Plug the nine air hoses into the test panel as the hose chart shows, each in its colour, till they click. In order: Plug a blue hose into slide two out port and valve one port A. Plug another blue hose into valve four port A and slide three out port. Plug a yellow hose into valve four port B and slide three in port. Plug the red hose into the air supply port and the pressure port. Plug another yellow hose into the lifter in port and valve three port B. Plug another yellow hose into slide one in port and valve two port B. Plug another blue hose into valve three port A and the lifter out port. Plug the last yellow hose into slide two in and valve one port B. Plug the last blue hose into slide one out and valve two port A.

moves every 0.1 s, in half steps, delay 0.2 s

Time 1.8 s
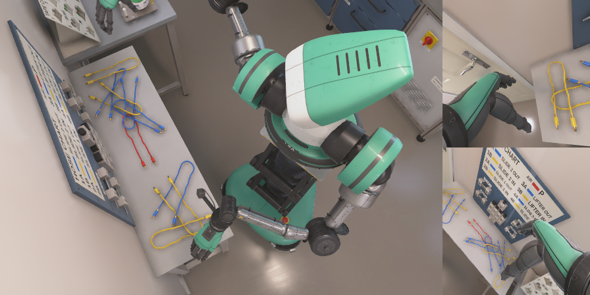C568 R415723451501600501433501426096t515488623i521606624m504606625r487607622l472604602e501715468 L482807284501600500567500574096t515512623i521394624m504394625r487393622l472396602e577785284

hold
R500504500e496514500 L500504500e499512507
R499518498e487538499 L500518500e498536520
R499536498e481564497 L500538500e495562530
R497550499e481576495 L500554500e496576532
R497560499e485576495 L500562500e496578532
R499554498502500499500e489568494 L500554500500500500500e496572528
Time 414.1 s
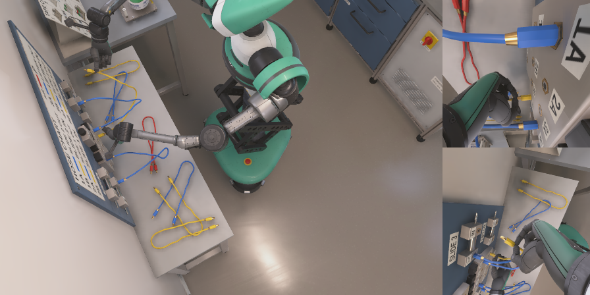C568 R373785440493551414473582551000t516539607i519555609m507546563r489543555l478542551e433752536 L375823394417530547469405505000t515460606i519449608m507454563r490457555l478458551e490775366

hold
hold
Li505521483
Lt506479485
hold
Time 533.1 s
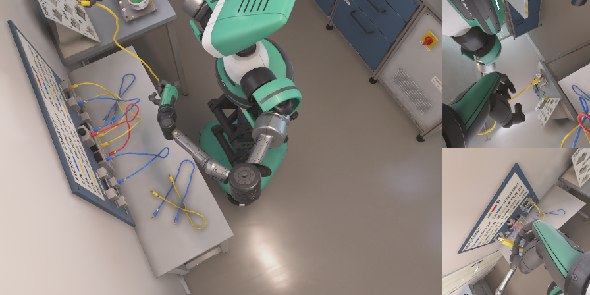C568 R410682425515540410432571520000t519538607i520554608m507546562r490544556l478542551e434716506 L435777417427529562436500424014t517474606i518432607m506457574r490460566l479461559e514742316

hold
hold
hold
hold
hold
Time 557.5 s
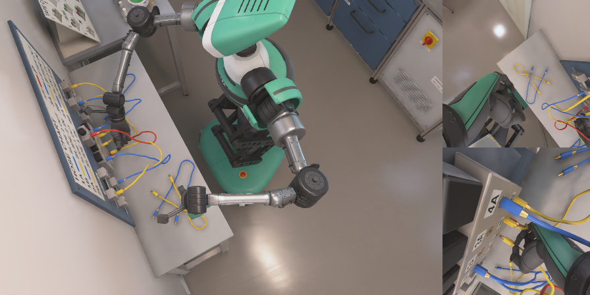C568 R392824373519537409471591531000t518539606i519554608m507545562r489543555l478542551e418767487 L467772314460565565470424557014t518474607i517432608m507456574r490460566l479461559e559743313

R480490489
R480488489
R476486490
R471486488
R464486487
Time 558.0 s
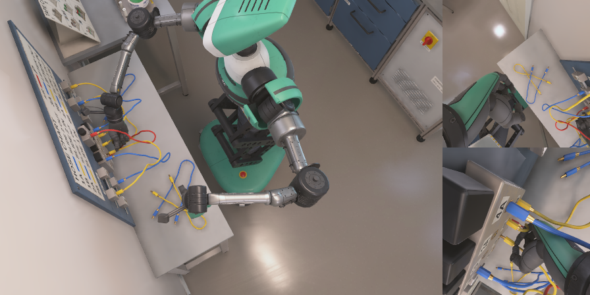C568 R390824372520537409471591531000t518539606i519554608m507545562r489543555l478542551e418768485 L467772314460565565470424557014t518474607i517432608m507456574r490460566l479461559e559743313

R458484483
R453484480
R451482481
hold
R450480488
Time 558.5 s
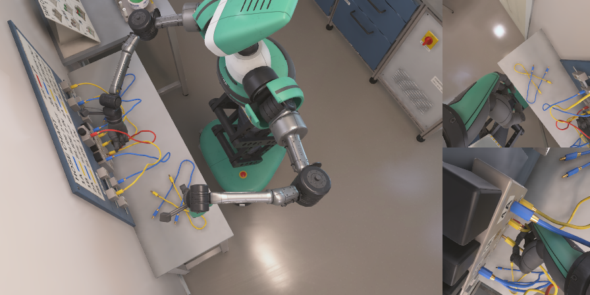C568 R390824371521537410472591531000t518539606i519554608m507546563r489543555l478542551e418768483 L468771314459564565470424557014t518474607i517432608m507456574r490460566l479461559e559743313

R490508496501500497500 B500500500
hold
hold
hold
hold
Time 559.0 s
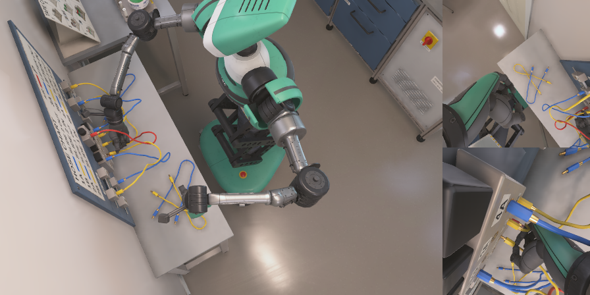C568 R391826370520537409474591532000t518539606i519554609m507546563r489543555l478542551e418769483 L466772314460565565470424557014t518474607i517432608m507456574r490460566l479461559e559743313

R487492499
R488494498
R491496499
hold
R494496500
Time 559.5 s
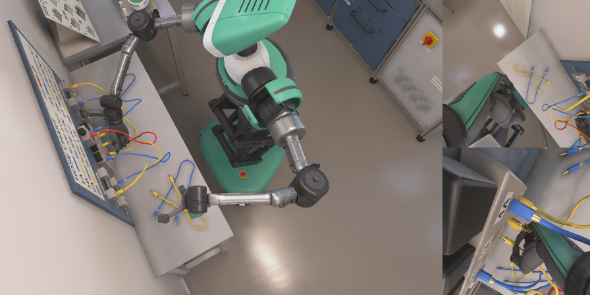C568 R391826371520537409474591532000t518539606i519554609m507546563r489543555l478542551e418768483 L467772314460565565470424557014t518474607i517432608m507456574r490460566l479461559e559743313

hold
hold
hold
hold
hold
hold
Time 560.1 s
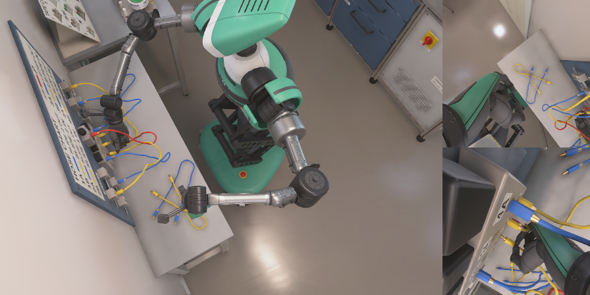C568 R391826371520537409473591532000t518539606i519554608m507546563r489543555l478542551e418768484 L467772314460565565470424557014t518474607i517432608m507456574r490460566l479461559e559743313

hold
hold
hold
hold
hold
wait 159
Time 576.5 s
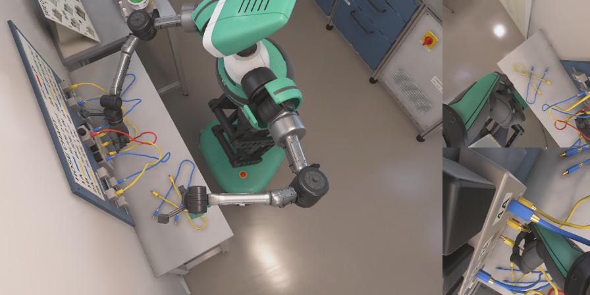C568 R391826371520537409473591532000t518539606i519554608m507546563r489543555l478542551e418768484 L467772314460565565470424557014t518474607i517432608m507456574r490460566l479461559e560743313

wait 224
R497496497505502502500
R499494498510506504500
R500494496516508507500
R500492496516508507500
R502492495515508505500
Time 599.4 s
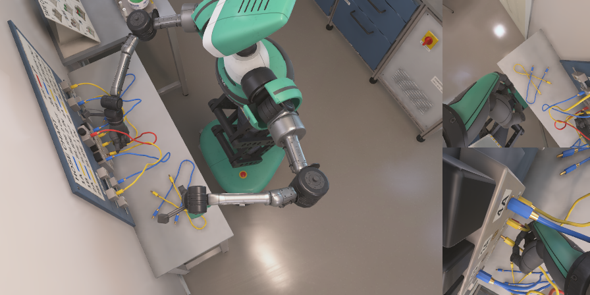C568 R391826371516541411473589536000t518539606i519554608m507546563r489543555l478542551e418766482 L467772314460565565470424557014t518474607i517432608m507456574r490460566l479461559e559743313

R501492497510506504500
R496492495
R491494493
R488494492503498501500
R484492493
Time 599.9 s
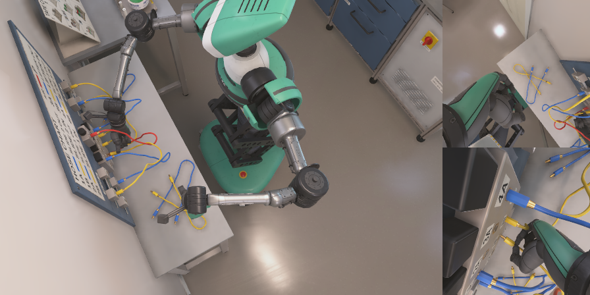C568 R391826370510549414474585545000t518539606i519554608m507546563r489543555l478542551e417764479 L467772314460565565470424557014t518474607i517432608m507456574r490460566l479461559e559743313

R484490498
R481488501
R481486506
R479484507
R479482507
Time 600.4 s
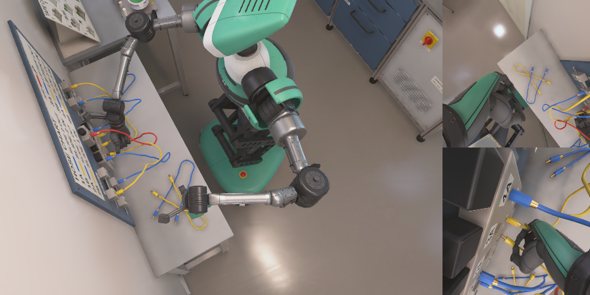C568 R391826371511550414474585546000t518539606i519554609m507546563r489543555l478542551e418764479 L467772314460565565470424557014t518474607i517432608m507456574r490460566l479461559e560743313

R479482507
hold
hold
hold
R485488500
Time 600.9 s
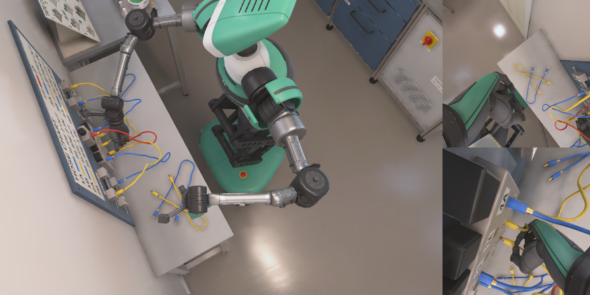C568 R390825372511550414474585546000t518539607i519554609m507546563r489543555l478542551e417764481 L467772314460565565470424557014t518474607i517432608m507456574r490460566l479461559e560743313

R487488501
R491488499
R495486498
hold
hold
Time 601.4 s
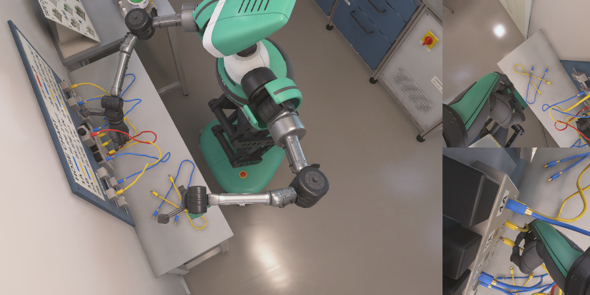C568 R390824373511550414474585546000t518539607i519554609m507546563r489543555l478542551e417763481 L467772314460565565470424557014t518474607i517432608m507456574r490460566l479461559e559743313

hold
R498488496
R502490495
R504492490
R507492484
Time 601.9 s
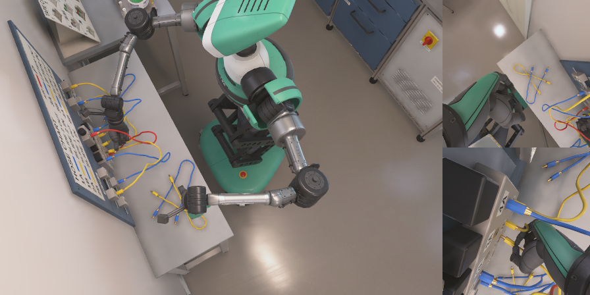C568 R390824373510549414474585546000t518539607i519554609m507546563r489543555l478542551e417763481 L467772314460565565470424557014t518474607i517432608m507456574r490460566l479461559e559743313

R505492485
R501490491
hold
hold
R494490496
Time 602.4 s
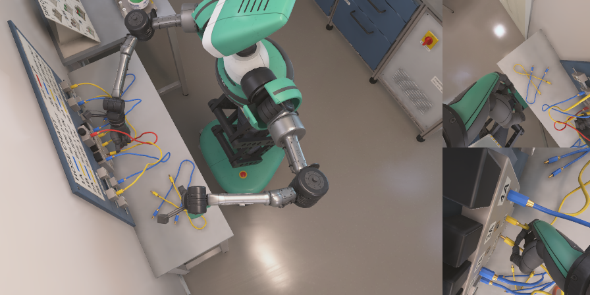C568 R392824371510549414474585546000t518539607i519554609m507546563r489543555l478542551e417764480 L467772314460565565470424557014t518474607i517432608m507456574r490460566l479461559e560743313

R490490496
R489490494
R487490495
R486488497
R483488501
R482488503
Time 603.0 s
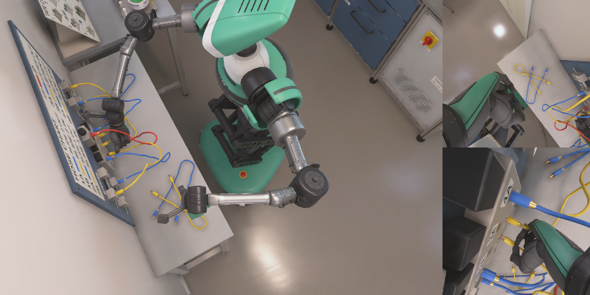C568 R390824370510549414474585546000t518539607i519554609m507546563r489543555l478542551e417764479 L467772314460565565470424557014t518474607i517432608m507456574r490460566l479461559e560743313

R480488504
R481488501
R482488499
hold
hold
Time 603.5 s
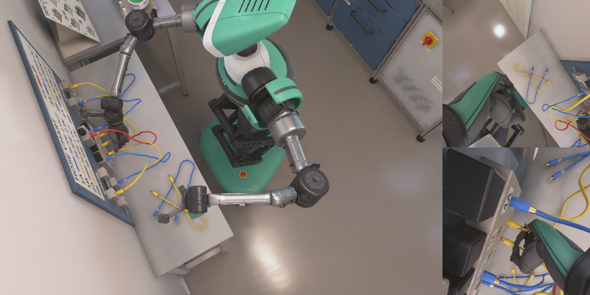C568 R389824372510549414474585546000t518539607i519554609m507546563r489543555l478542551e417764480 L467772314460565565470424557014t518474607i517432608m507456574r490460566l479461559e560743313

hold
hold
R488488496
hold
hold
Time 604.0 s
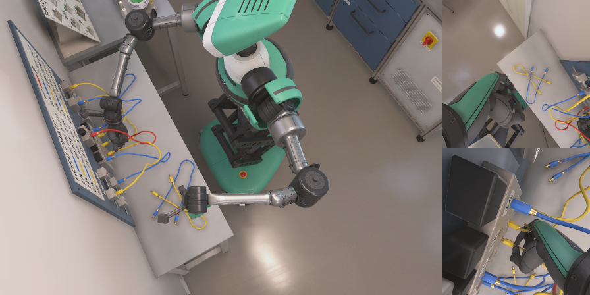C568 R389824372510549414474585546000t518539607i519554609m507546563r489543555l478542551e417764480 L467772314460565565470424557014t518474607i517432608m507456574r490460566l479461559e559743313

hold
R485488495
R482488494
R480488493
R479488491
R479488491
R479488491
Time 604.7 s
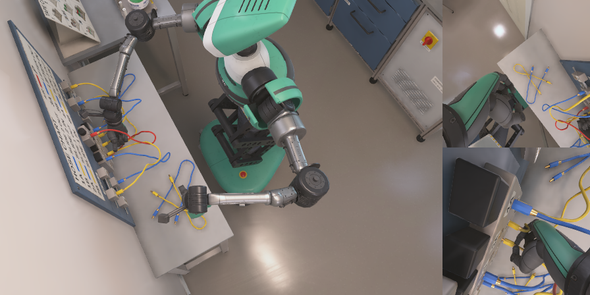C568 R388824372510550414474585546000t517539607i519554609m507546563r489543555l478542551e417764479 L467772314460565565470424557014t518474607i517432608m507456574r490460566l479461559e560743313

hold
R481488491
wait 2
R478488489
R476488488
R475488487
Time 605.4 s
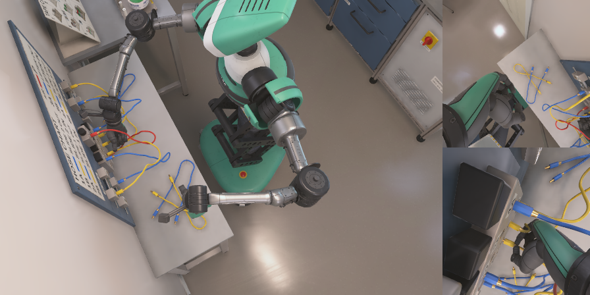C568 R388824372510550414474585546000t517539607i519555609m507546563r489543555l478542551e417764479 L467772314460565565470424557014t518474607i517432608m507456574r490460566l479461559e560743313

R472488485
R471488486
R471488486
hold
hold
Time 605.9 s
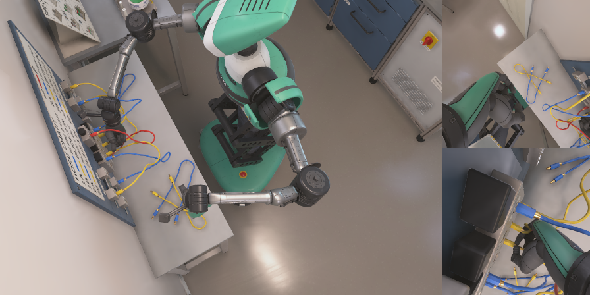C568 R387824371510550414474585546000t516539607i519555609m507546563r489543555l478542551e418764478 L467772314460565565470424557014t518474607i517432608m507456574r490460566l479461559e559743313

hold
hold
R484488492
R491488495
R500488500
R506488504
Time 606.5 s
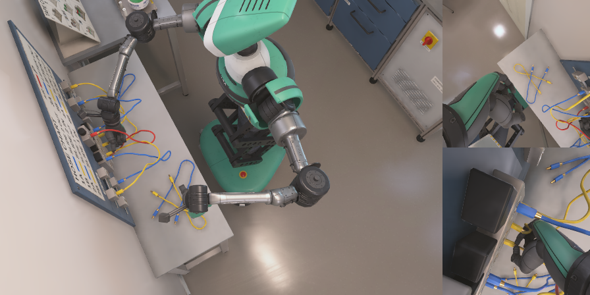C568 R387824371510550414474585546000t517539607i519555609m507546563r489543555l478542551e417764478 L467772314460565565470424557014t518474607i517432608m507456574r490460566l479461559e560743313

hold
R504490500
hold
hold
hold
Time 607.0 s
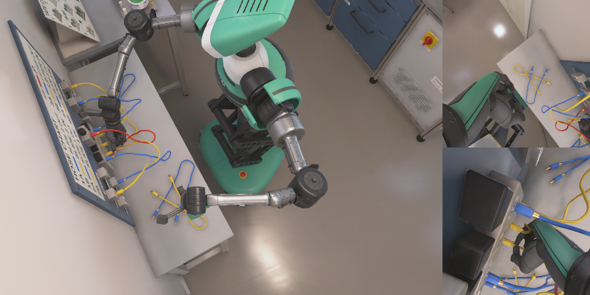C568 R387823372510549414474585546000t517539607i519555609m507546563r489543555l478542551e417763480 L466772313460565565470424557014t518474607i517432608m507456574r490460566l479461559e559743313

R500494500t504520486i505480484m500499501r500499501l500499501
R496496502501498502500t502509493i502491491m500500502r501498504l500500503
R497498503t501496499i500505497m500497507r501498507l501498506
R500498504t501490500i499510499m500499510l501498505
R502498504t500489501i499510500
R504498505t500492501i499508501r500500502l500500502
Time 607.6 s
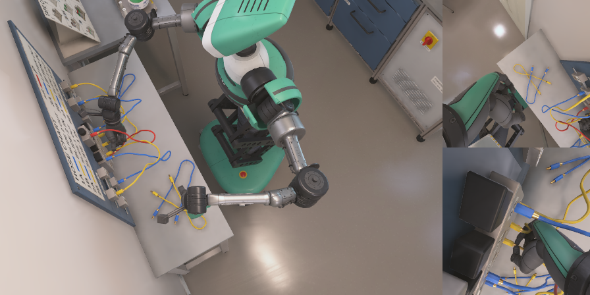C568 R387823372510549413474585545000t518538605i519557607m507543567r490541561l478541555e417764480 L467772314460565565470424557014t518474607i517432608m507456574r490460566l479461559e560743313

R513502510t500498500m500500502r500500502l500500502
R527504517
R540500524r500500502l500500501e500488530
R550490531t500498500i500502499l500500501
R538474530i500500499r500499501
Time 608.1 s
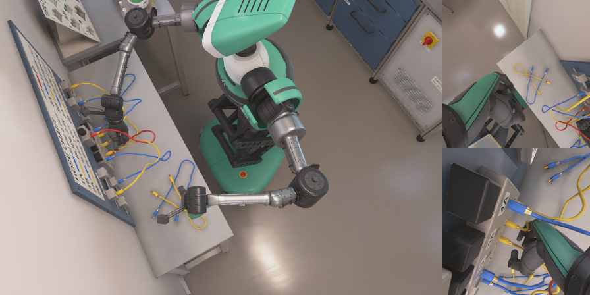C568 R391823374510549413473585545012t518529606i517567608m507543574r490541564l478540558e417763484 L467772313460565565470424557014t518474607i517432608m507456574r490460566l479461559e559743313

R519466525500498500500i500499500r500499501
R503472514l501499501
hold
hold
hold
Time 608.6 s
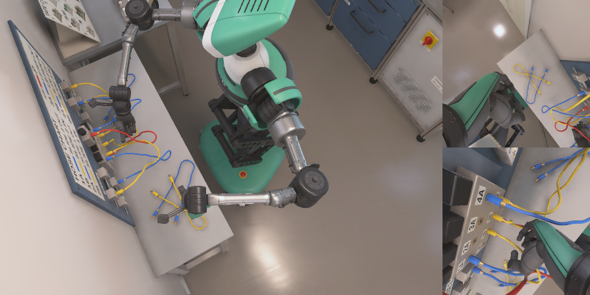C568 R398817379511549414472585545013t518527606i517567608m507543574r490540566l479539560e418760490 L467772314460565565470424557014t518474607i517432608m507456574r490460566l479461559e559743313

R521486526t500499500i500501500
R544470549501502497500
R569458562500506489500
R580460558501508480500
R559474538501506482500
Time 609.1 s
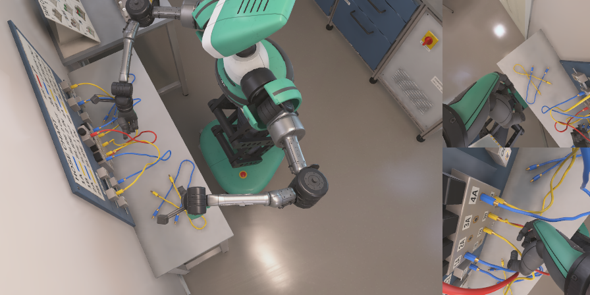C568 R403814385510550414474585546014t518526606i517568608m507543574r490540566l479539560e419758499 L466772313460564565470424557014t518474607i517432608m507456574r490460566l479461559e559743313

R526488515
hold
hold
hold
R502498499498502496500
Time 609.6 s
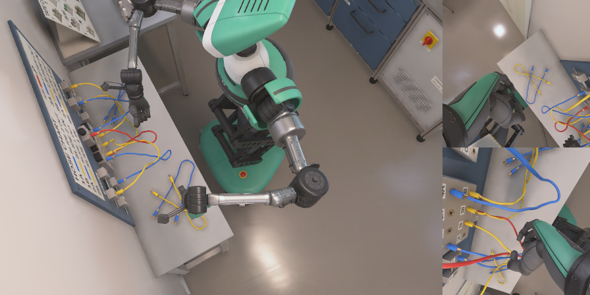C568 R413809391512549414483587547015t518526606i517568608m507543574r490540566l479539560e421757504 L467772313460565565470424557014t518474607i517432608m507456574r490460566l479461559e559743313

R507498497499504492500
R509498496498504490500
R512498497500504489500e499494498
R512498497500504489500
R512498497501504491500
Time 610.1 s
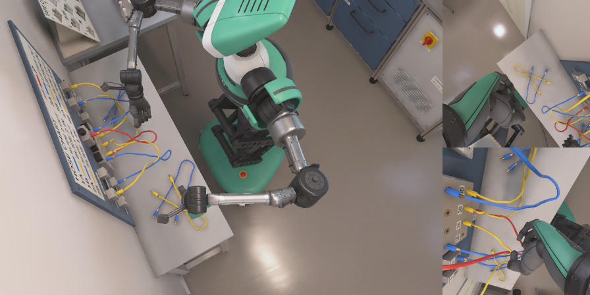C568 R414809391512547413489588546015t518526606i517568608m507543574r490540566l479539560e421757504 L467772314460565565470424557014t518474607i517432608m507456574r490460566l479461559e559743313

R512500497501504491500
R512500497501504491500
R512500497500504489500
R512498497500504489500
R512498497501504491500
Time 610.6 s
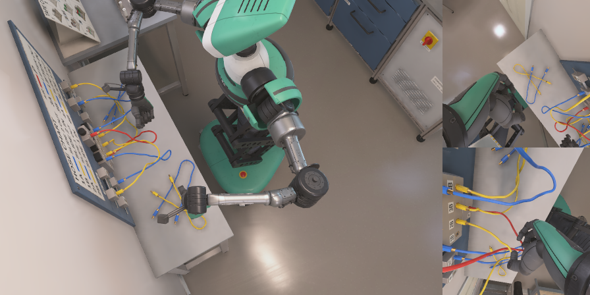C568 R417809390513547413498588547015t518526606i517568608m507543574r490540566l479539560e420757503 L467772314460565565470424557014t518474607i517432608m507456574r490460566l479461559e559743313

R512498497501504491500
R512500497499502492500
R512500497498504490500
R512500497500504489500
R512498497501504491500
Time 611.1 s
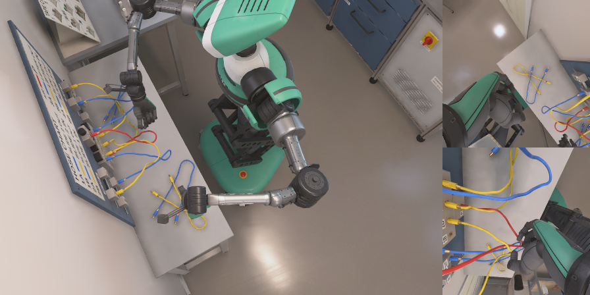C568 R420809389514546412507588547015t518526606i517568608m507543574r490540566l479539560e420757502 L467772313460565565470424557014t518474607i517432608m507456574r490460566l479461559e559743313

R514498497501504491500
R514500497500504489500
R512500497500504489500
R512498497501502491500
R512498497501502491500
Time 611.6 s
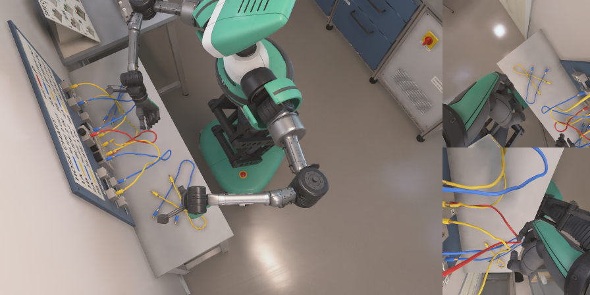C568 R423809388514544412517587546015t518526606i517568608m507543574r490540566l479539560e420758501 L467772313460565565470424557014t518474607i517432608m507456574r490460566l479461559e559743313

R512500497501504491500
R512500497500506489500
R512498497500504489500
R512498497501504491500
R513500499501504491500
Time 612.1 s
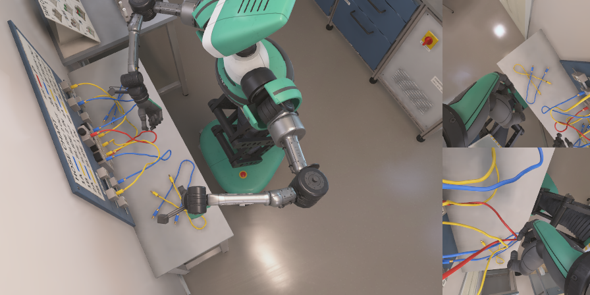C568 R426808388515544411525585546015t518526606i517568608m507543574r490540566l479539560e420759501 L467772313460565565470424557014t518474607i517432608m507456574r490460566l479461559e559743313

R514500498501504491500
R512500497498504490500
R512498497498504490500
R512498497500504489500
R512498497501504491500
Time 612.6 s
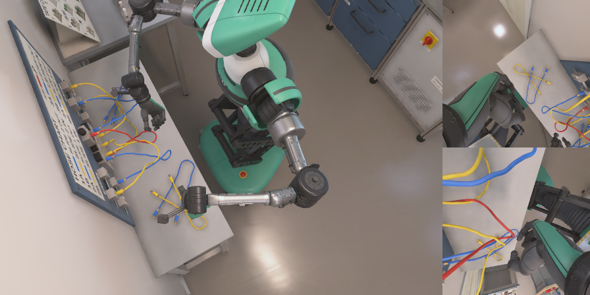C568 R429808387515542411535583545015t518526606i517568608m507543574r490540566l479539560e420760501 L467772314460565565470424557014t518474607i517432608m507456574r490460566l479461559e559743313

R512500497501504491500
R512500497501504491500
R514500497500504489500
R514498497500504489500
R512498497500504489500
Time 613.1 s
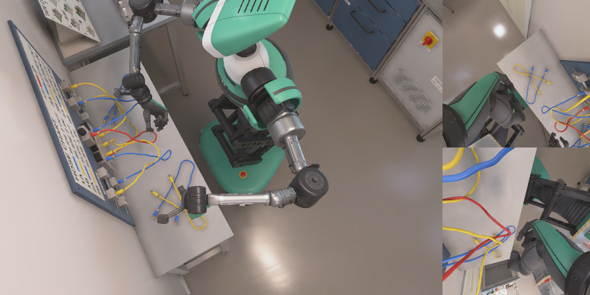C568 R432808386515541410543579544015t518526606i517568608m507543574r490540566l479539560e420761500 L467772314460565565470424557014t518474607i517432608m507456574r490460566l479461559e559743313

R512498497501504491500
R512500497501504491500
R512500497499502492500
R512500497498504490500
R512498497500504489500
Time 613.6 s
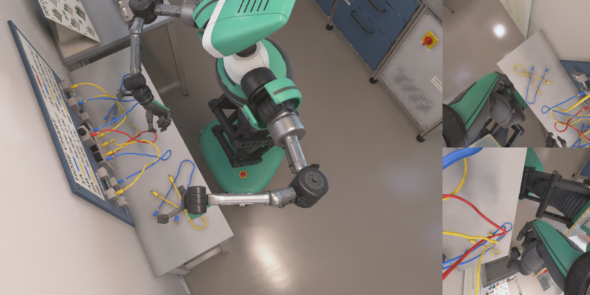C568 R435808385515540410550575542015t518526606i517568608m507543574r490540566l479539560e420762500 L467772314460565565470424557014t518474607i517432608m507456574r490460566l479461559e559743313

R512498497500504489500
R512500497501504491500
hold
R504500498
hold
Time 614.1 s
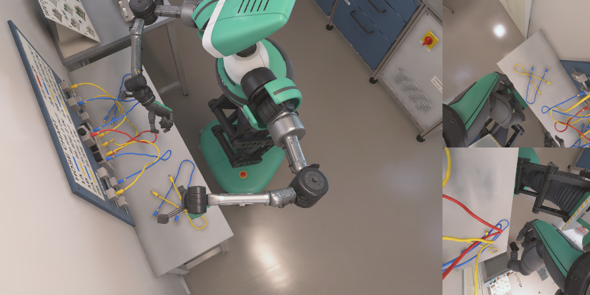C568 R438808385515539409558571540015t518526606i517568608m507543574r490540566l479539560e420763500 L467772314460565565470424557014t518474607i517432608m507456574r490460566l479461559e559743313

hold
hold
R518500497500506485500 L493530505487488499500t500495500i500505500
R538500493500512470500 L484562509474474495500
R559500486501518456500 L477590514462464492500i500505500
R569496483500522448500e504526498 L471600514457460490500t500498500
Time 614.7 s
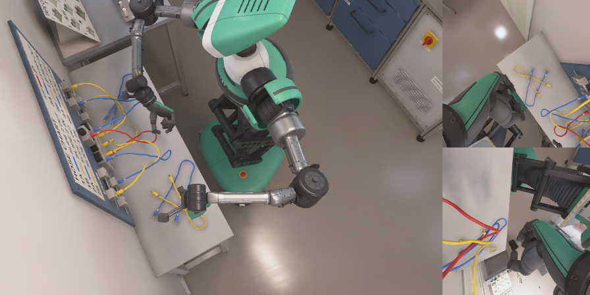C568 R443808383516537409569562537015t518526606i517568608m507543574r490540566l479539560e420765500 L464780314454572552462431561008t518470607i518436608m507456574r490460566l479461559e560744313

R572498481500526442500e507532501 L469608515452458489500
R570498482501526439500 L469610515452458488500t500502499i500502499
R571498484501526439500 L470610517453460485500t500498498i501506498m500500499r500499499l500500499
R567500483501524444500 L470612517452460483500t500501500i500501500m500500501r500500501l501500500
R555500486499518455500 L469614515451462481500t500496499i500503499m500500499r500500499l500500499
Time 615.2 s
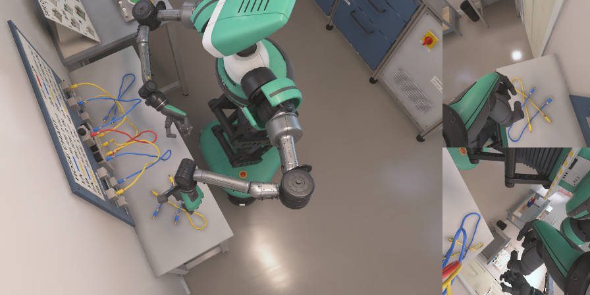C568 R461807378512532406596519519015t518526606i517568608m507543574r490540566l479539560e422773499 L457808316454589503433463565004t518468605i518441607m507457573r490460565l479461559e545740311

R539500490499514466500 L469616513452464479500t500500501i500497501m500500501r500500501l500500501
R522498495499508481500 L469616508457470481500
L472612505465476482500
L480596498478486489500
L489574494490494496500
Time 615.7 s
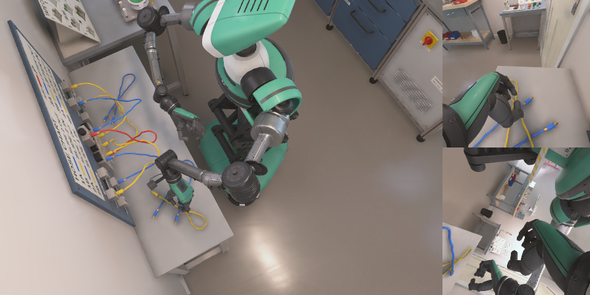C568 R468807376510529405599499510015t518526606i517568608m507543574r490540566l479539560e424780500 L451834317472589463415496553005t518468606i518439608m507457574r490460566l479461560e505747320

L496542491
hold
hold
hold
hold
